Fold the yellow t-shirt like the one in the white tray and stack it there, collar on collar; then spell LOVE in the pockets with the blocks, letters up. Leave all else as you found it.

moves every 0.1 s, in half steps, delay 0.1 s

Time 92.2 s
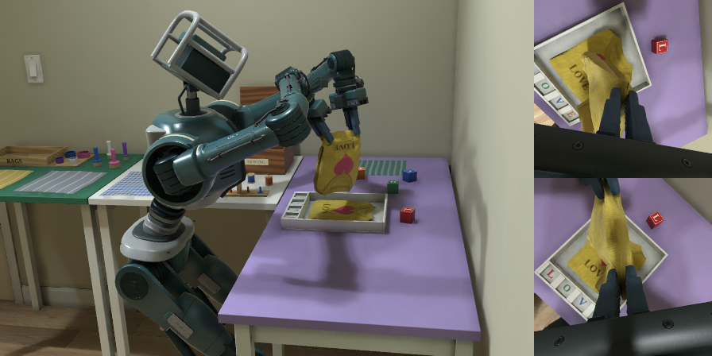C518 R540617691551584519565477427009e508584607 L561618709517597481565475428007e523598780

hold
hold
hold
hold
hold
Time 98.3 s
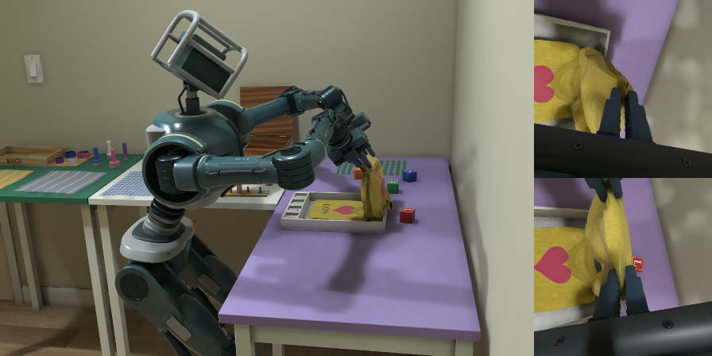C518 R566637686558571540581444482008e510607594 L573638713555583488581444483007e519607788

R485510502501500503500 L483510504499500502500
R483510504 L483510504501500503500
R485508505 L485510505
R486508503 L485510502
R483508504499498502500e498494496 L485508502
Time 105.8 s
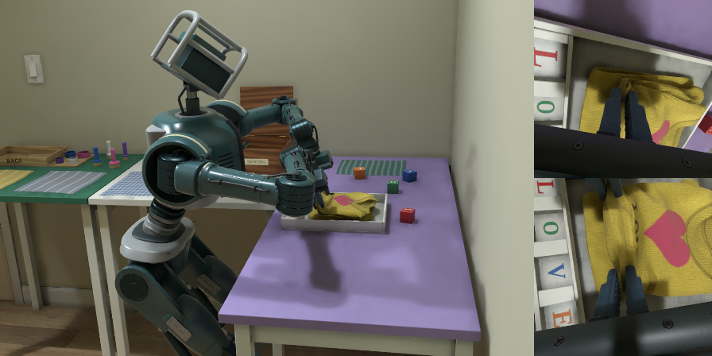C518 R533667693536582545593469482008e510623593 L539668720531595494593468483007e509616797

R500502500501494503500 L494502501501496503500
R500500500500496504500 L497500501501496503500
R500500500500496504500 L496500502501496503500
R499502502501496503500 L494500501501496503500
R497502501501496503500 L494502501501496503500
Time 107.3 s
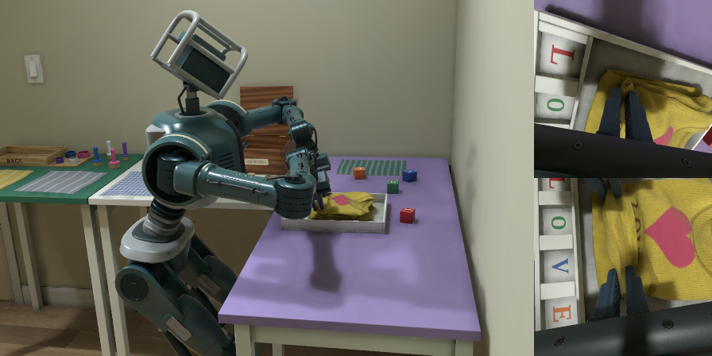C518 R532668693528583548596474490009e509624592 L536670721527596497596473491008e510616796

hold
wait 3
R500500500
R500500500500500500500
hold
L500502500
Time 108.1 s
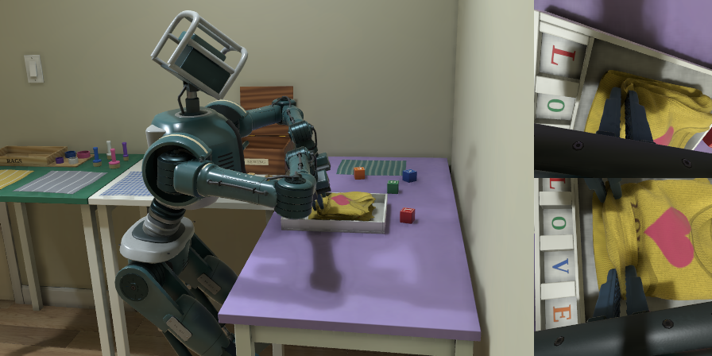C518 R532668693528583549596473490009e509624592 L536670721527596497596473491008e510616796

hold
R500500500
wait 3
R500502500500500500507
R500504500
R500508500499500502510 L500502500501500503505
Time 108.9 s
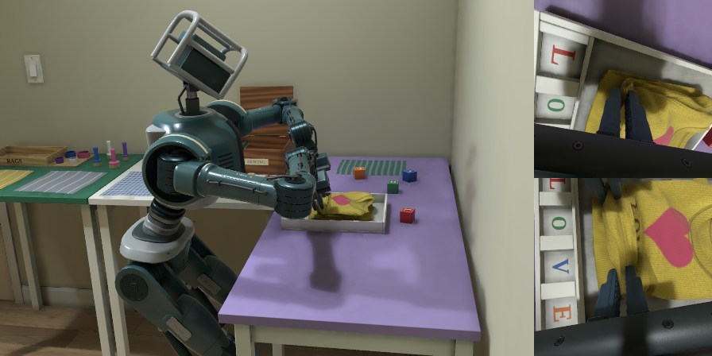C518 R532668693528583549596473490010e509624592 L536670721527596497596473491008e510616796

R500506500499500502503 L500500500
L500498500500500500507
R498498499500500500497
R497498501500500500510 L500498500500500500505
R497498501 L497498501
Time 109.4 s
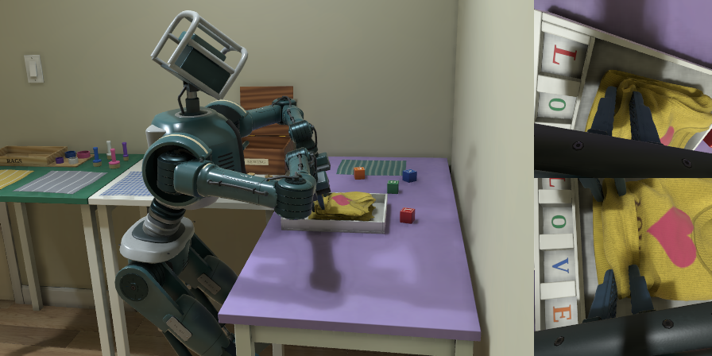C518 R532669693528583548596474490017e509624592 L535670721526596497596474491018e510616796

R497498501500500500505 L497498501500500500506
R497496501 L497498501
R497496501500500500503 L497498501500500500503
R497496501 L497496501
R497494501 L497494501501502503500
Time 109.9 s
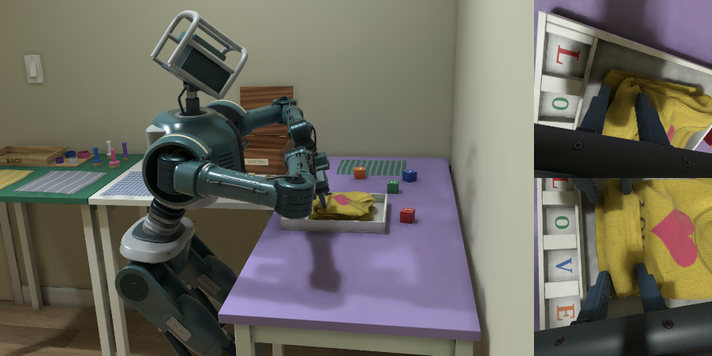C518 R531668693528583548596474490032e509623592 L535670721526597497596474491032e510616796

R496492500 L497490501501506506500
R495488497 L496486502501508506500
R494484494 L494482501501508506500
R493480493 L494478501501508506500
R492480490 L494476501503508507500
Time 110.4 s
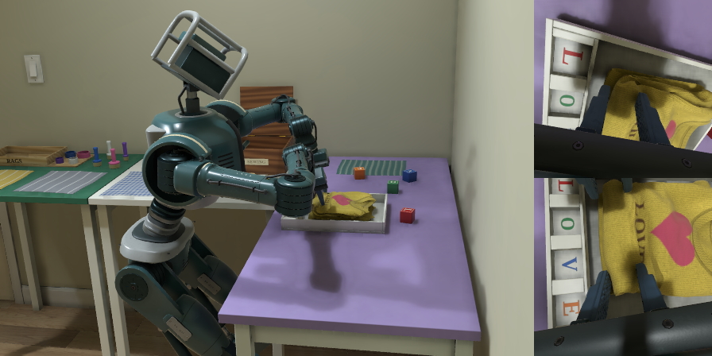C518 R529665692528583548596474490032e509621591 L533666721521598496596478484032e510614797

R493480489500500500503 L494478501502508508503
R494480487 L497480501500508507500
R494480487 L499480502501508506500
R495482485498508503500 L499482502504514505500
R497484482496516510500 L500484500504520505500
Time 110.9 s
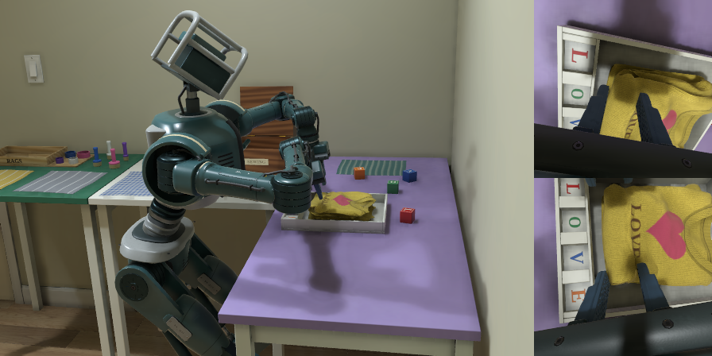C518 R527659690528583548596474490035e508619588 L532660722516599496596484478035e510613797

R497484479495520511500 L503486499502524504500
R497484475494522510500 L503486499502524504500
R496486472494524510500 L503486502502524504500
R496486469495524511500 L505488503503526502500
R495486466495522511500 L505488503503526502500
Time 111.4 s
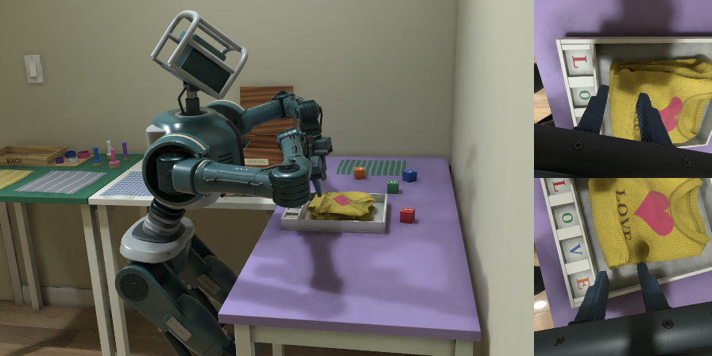C518 R526655682528588538594483470035e507613586 L533655722511599496588489455035e511611796

R496486462494522513500 L506488501502524504500
R495486459494522510500 L508488503502522504500
R495486459494522510500 L508488503502524504500
R494488456495520511500e483478478 L509488501503524502500
R495488452495520511500e479478473 L509490501503524502500
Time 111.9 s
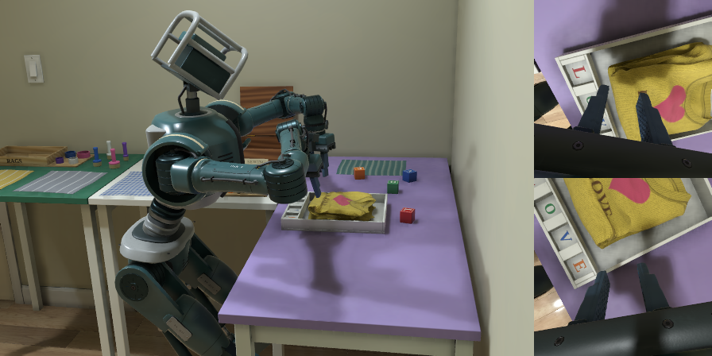C518 R525651673526592529588490453035e505610582 L535652722507600496577492437035e511611795

R496488450494522510500e481488474 L511490502501522503500
R496488450494520510500e480492476 L511490505501522503500e501492498
R494490449495520511500 L511492505502522504500
R495490447496520510500 L511492502503522502500
R496490446495518508500 L512492503503520502500
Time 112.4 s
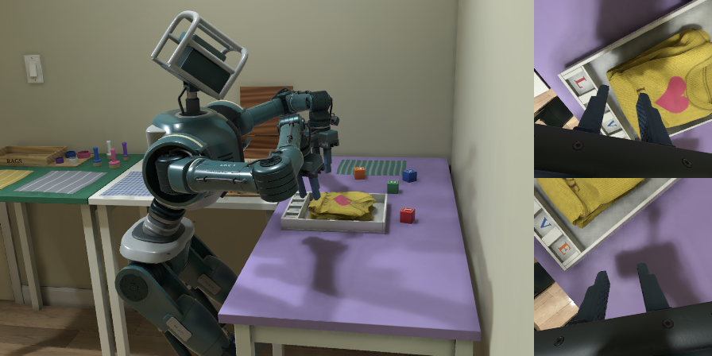C518 R524648659521596520578496437035e499606575 L538650723504600497561495421035e512609794

R495490447495518508500 L512492503501520503500
R497492448495518508500 L512494503501520503500
R498492447495518508500 L512496503503518502500
R498492447495518508500 L512496503503518502500
R495492447496516510500 L512496503502518501500
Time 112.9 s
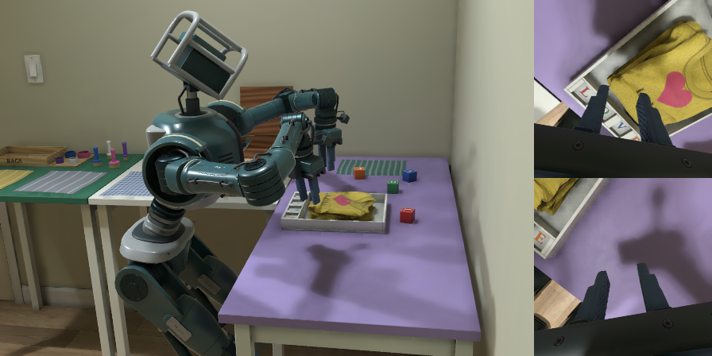C518 R523645644517598512565499424035e491605567 L541648724501600499545498411035e514609793

R497494448496516507500 L514496504502516501500
R498494451496514507500 L512496503501516503500
R499496468497508505500 L509498501501512503500
R499498490
hold
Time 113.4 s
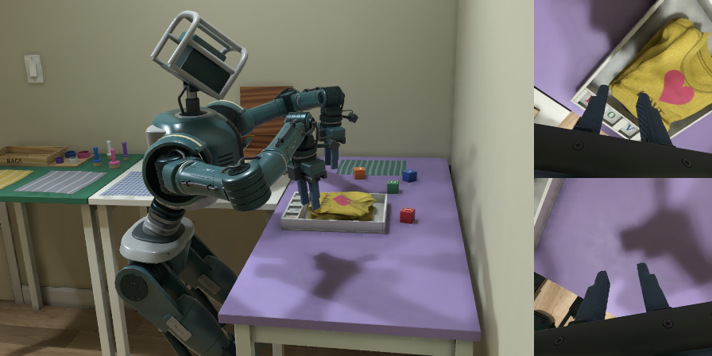C518 R522643631511599508555500417035e484605561 L544647725499600500531500405035e516609791

hold
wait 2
L510500492500502500500
L521500485500506500503
L529500480500510500500
L532500475501512498503
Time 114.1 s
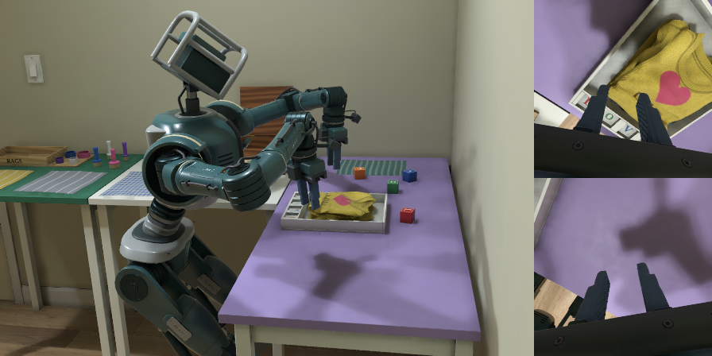C518 R522643631511599507555500417035e484605561 L546647723499600500529500404036e517609789

L537502471501514498500
L542504470500516500503
L546504468500518500500e527496465
L547504466498518499504e526494462
L549504463498520499500e527496458
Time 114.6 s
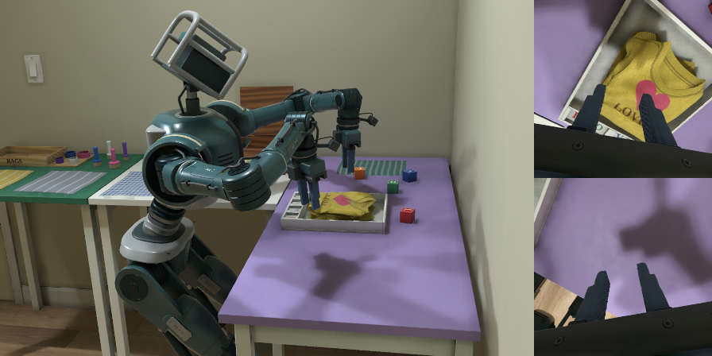C518 R522643631511599507555500417035e484605561 L557647716499600501515501401042e525609780

L549506463500522500503
L549506463501522498500
L549508463501522498504
L551510464498524499500
L550512465498524499504
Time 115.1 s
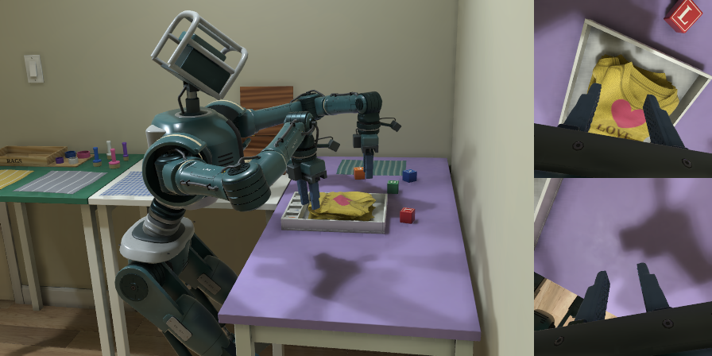C518 R522643631511599507555500417035e484605561 L571649705499600501495501400053e533608767

L546512468501524498500
L544512468501526498504
L541514469498526499500
L539516472498524499500
L536518473500520500500
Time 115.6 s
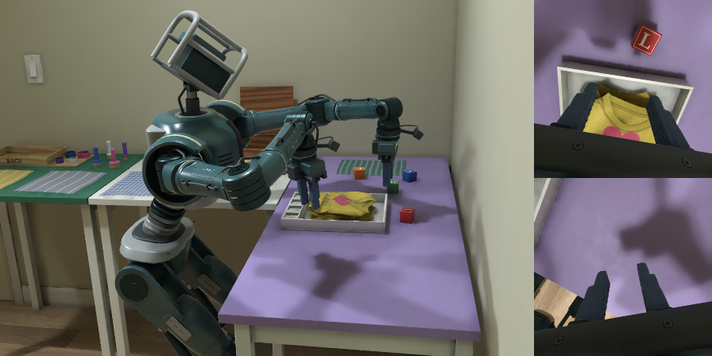C518 R522643631511599507555500417035e484605561 L584652697500600500471500404061e537610753

L535522475501512498500
L534526476499508497500
L530530479498508499500
L525534483500506500500
L518536486500506500500
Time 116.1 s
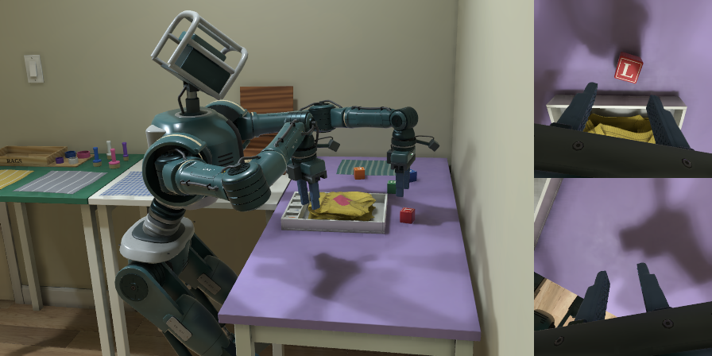C518 R522643631511599507555500417035e484605561 L594659690500600500459500409061e539612741

Re500500500 L511534490e501508484
L505530496500504500500
L503526499
L500528500
L500524500
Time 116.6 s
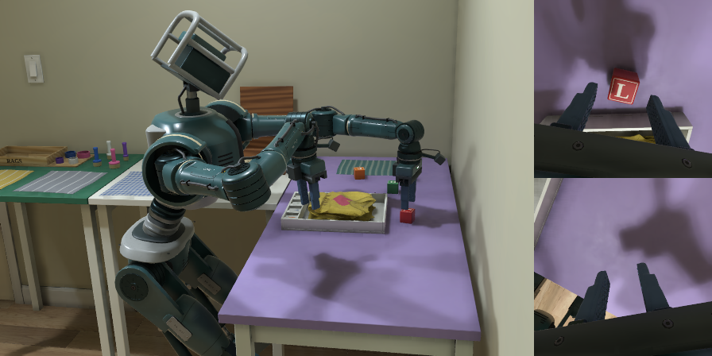C518 R522643631511599507555500417035e484605561 L596668688500600500455500411061e540615736

L500522500
L500520500
L500518500
L500514500
L500512500
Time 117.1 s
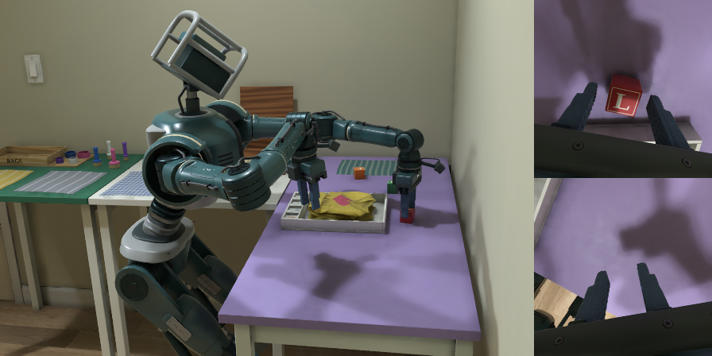C518 R522643631511599507555500417035e484605561 L597674688500600500455500411061e539619736

hold
L500502500
hold
hold
L500500500500500500460
L500500500500500500460
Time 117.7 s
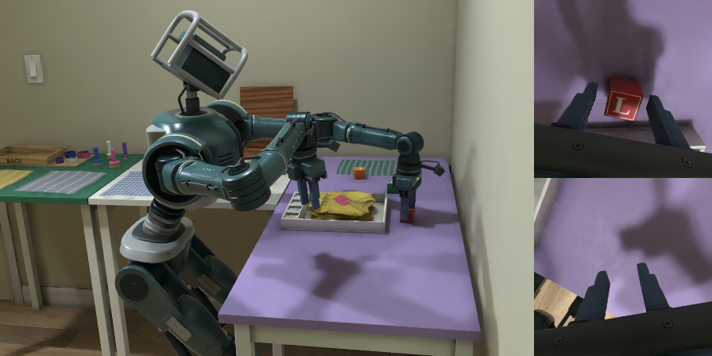C518 R522643631511599507555500417035e484605561 L597676688500600500455500411061e539619736

L500500500500500500460
L500500500500500500460
L500500500500500500460
hold
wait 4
L499500502
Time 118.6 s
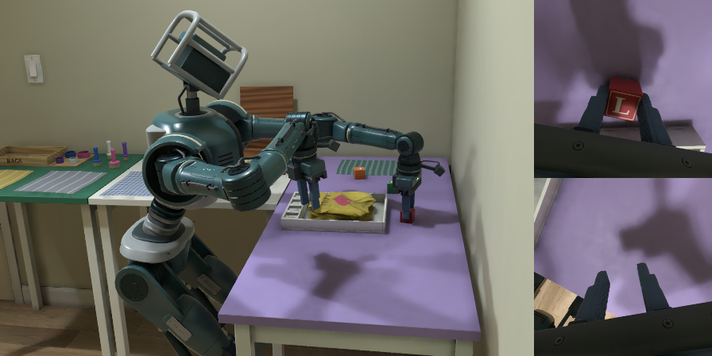C518 R522643631511599507555500417035e484605561 L597676688500600500455500411035e539619736

hold
hold
hold
L500492500
L500484500
L500478500
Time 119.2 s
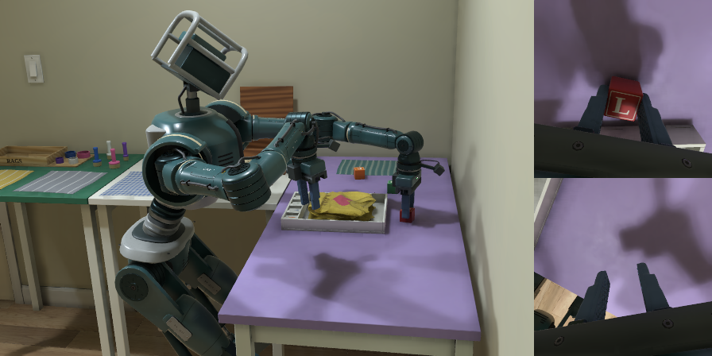C518 R522643631511599507555500417035e484605561 L596675688500600500455500411035e539619736

L500476500
L500474500
L500470500
L497468501
L497468501
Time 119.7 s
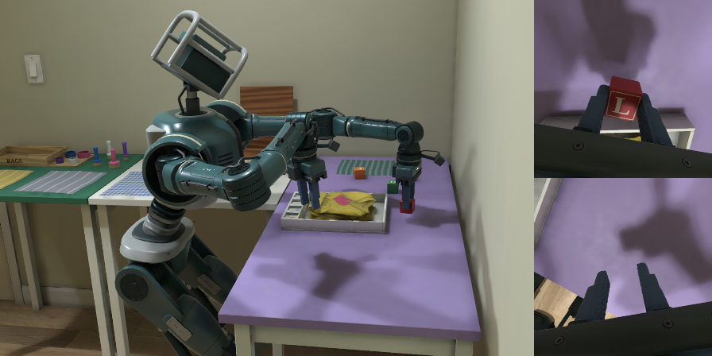C518 R522643631511599507555500417035e484605561 L596667688500600500455500411035e540616737

L497468501
L497468501
L496472502
L494474501
L491476504500498500500e496482514
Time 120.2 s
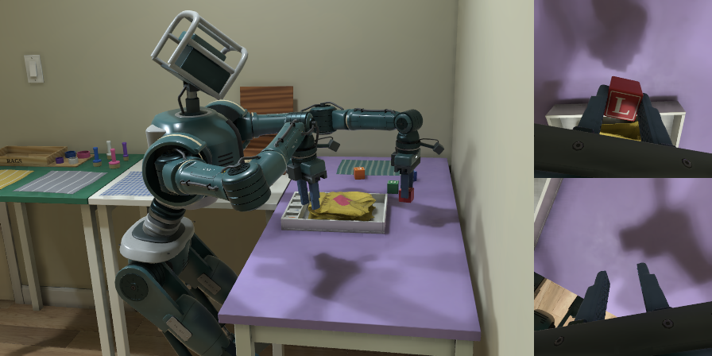C518 R522643631511599507555500417035e484605561 L595659689500600500455500411035e539612737

Re498496499 L483480508500496500500
L468482520500494500500
R500500500500502500500 L453482530500494500500
L441484538500494500500
L430484544500492500500
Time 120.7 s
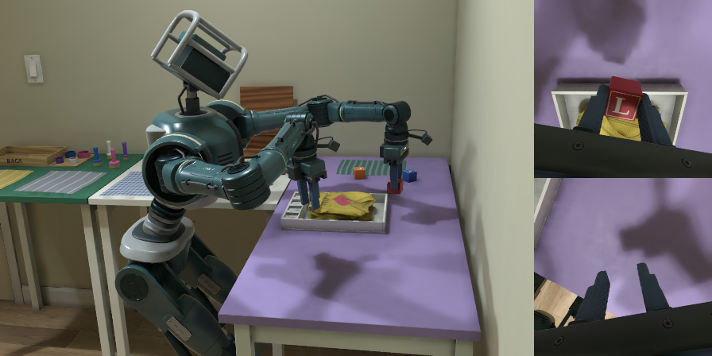C518 R522643631511599507555500416035e484605561 L587654693501600500459500409035e538609747

L420486549499492502500
L415488553501494503500
L416492551501494503500
L421496547502492501500
L420500544502492501500
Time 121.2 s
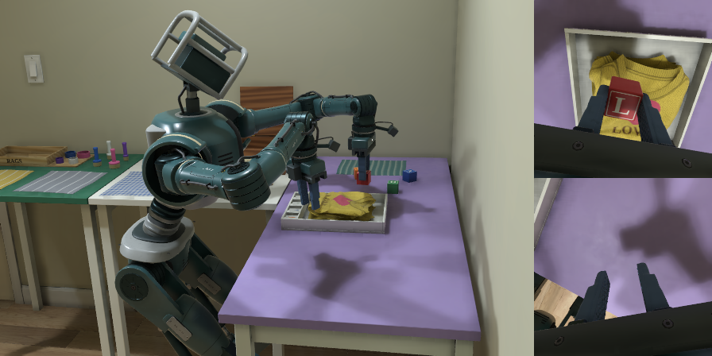C518 R522643631511599507554500416035e484605561 L565650706501600500465500406035e531609770

L420500544499492502500
L416502547499492502500
L413506549499494502500e450498561
L415506546501494503500
L419506543501492503500
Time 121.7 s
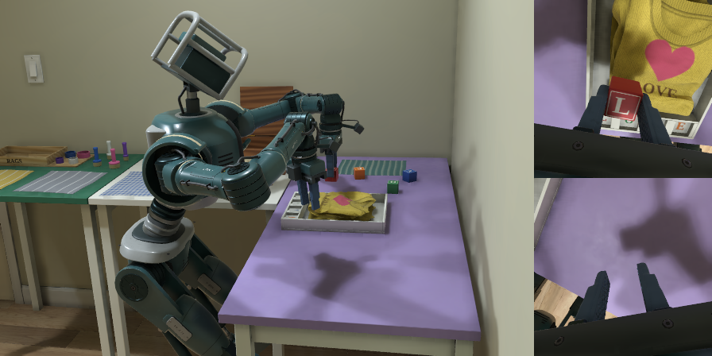C518 R522643631511599507554500416035e484605561 L541651719501600500472500404035e520610787

L425508540500492500500
L435510535500494500500
L451508526501494503500
L465508518501494503500
L479510511500496500500
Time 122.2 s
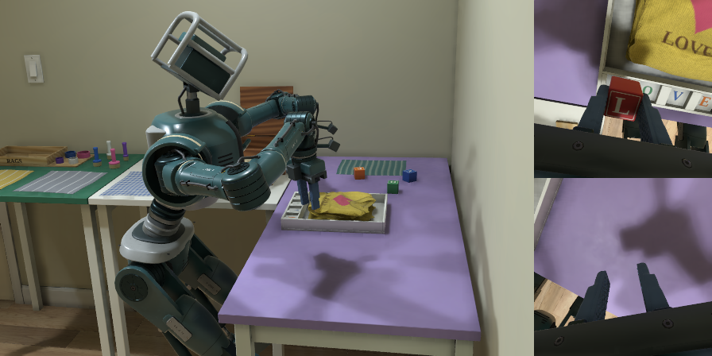C518 R522643631511599507554500416035e484605561 L524653728500600500478500402035e507612799

L487512506500498500500
L492516505
L496518502
L496518502
L496518502
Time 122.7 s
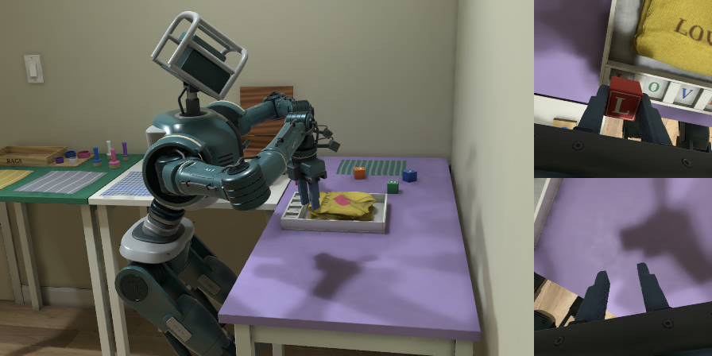C518 R522643631511599507554500416035e484605561 L521658729500600500480500402035e504613801

L497520501
L497520501
L499516502
L499514502
L500514500
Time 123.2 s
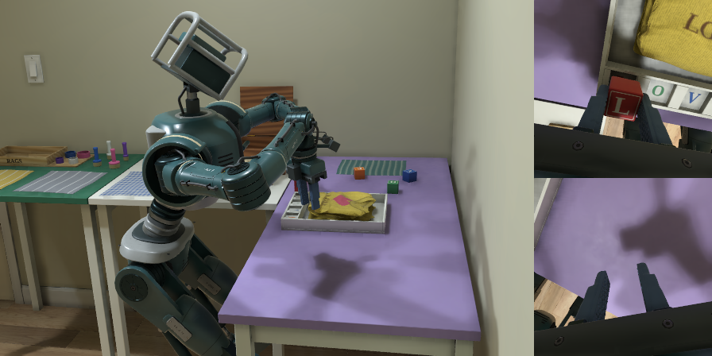C518 R522643631511599507554500416035e484605561 L520663730500600500480500402035e502615802

L498512499
hold
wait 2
L502502501
L502504501
L502506501
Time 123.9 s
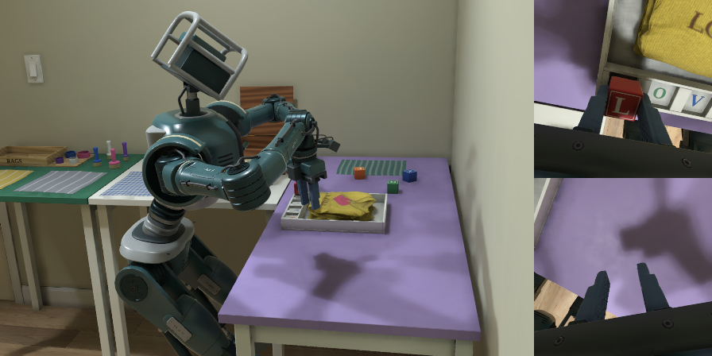C518 R522643631511599507554500416035e484605561 L520665730500600500480500402035e502615802

L502506501
L502506501
L500506500
L500508500
L500508500
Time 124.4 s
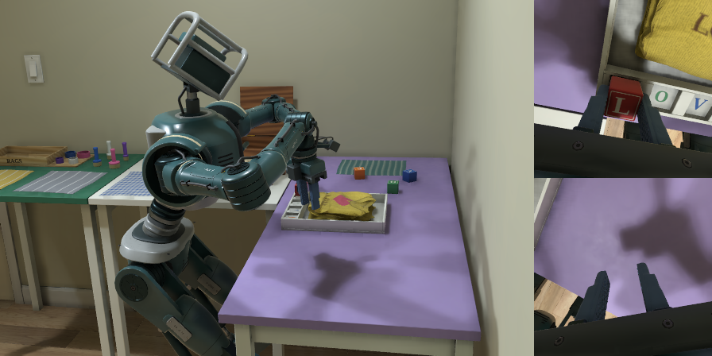C518 R522643631511599507554500416035e484605561 L521666730500600500480500402035e502616802

L500500500
hold
hold
hold
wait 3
L498498499499500502500
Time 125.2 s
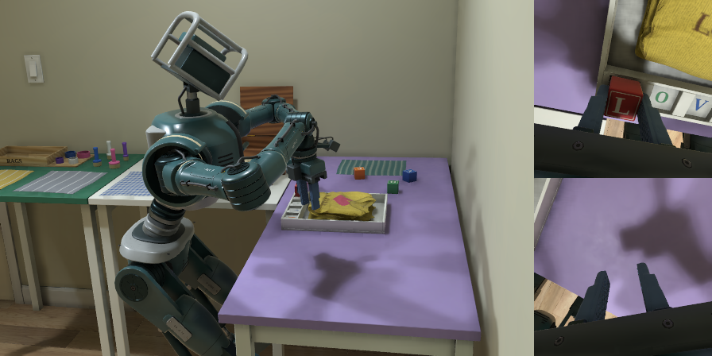C518 R522643631511599507554500416035e484605561 L521667730500600500480500402035e502616802

L497498501
L499498502
hold
L497500501
L498502499
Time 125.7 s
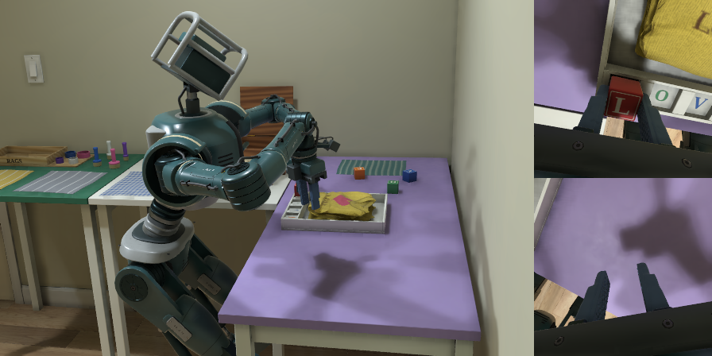C518 R522643631511599507554500416035e484605561 L520667730499600500480500402035e501616802

L500504500
L500506500
L500508500
L500508500
L500508500
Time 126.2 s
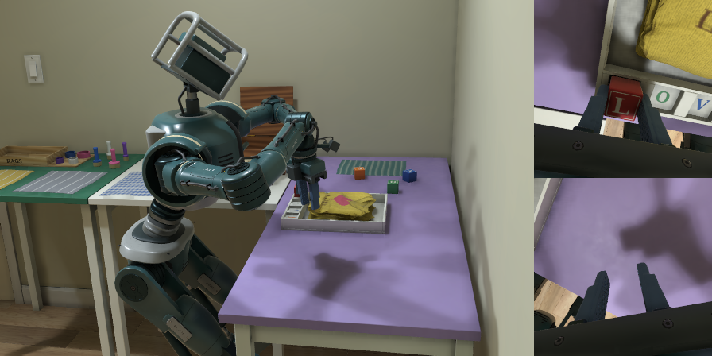C518 R522643631511599507554500416035e484605561 L520668730499600500480500402035e501616802

L500508500
L500508500
L500508500
L500506500
hold
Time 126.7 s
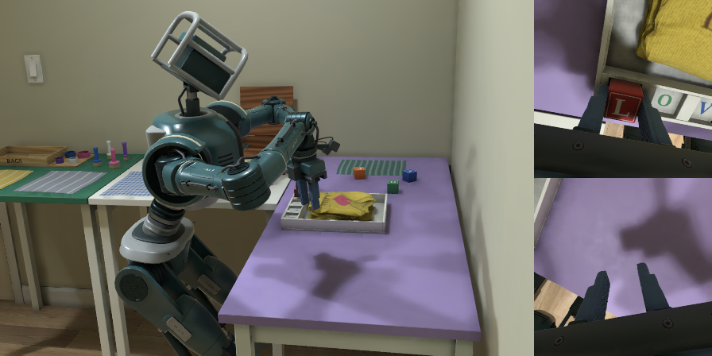C518 R522643631511599507554500416035e484605561 L520670730500600500480500402035e501617802

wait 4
L500498500498502499510
L500498500498502499507
L500498500500500500512
hold
L500496500
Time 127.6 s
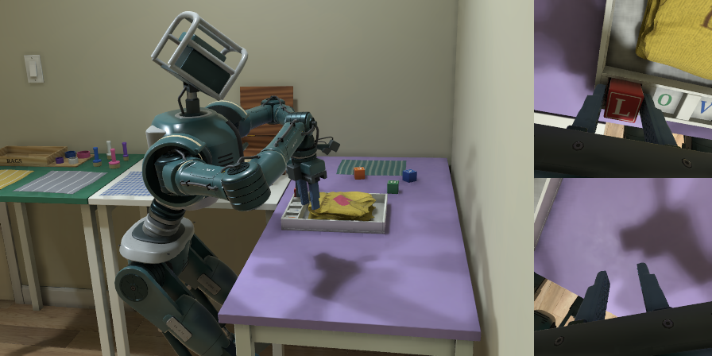C518 R522643631511599507554500416035e484605561 L520670730500600499479499402046e501617803

L500494500
L500490500
L500484500
L502480501501500498503
L503474502
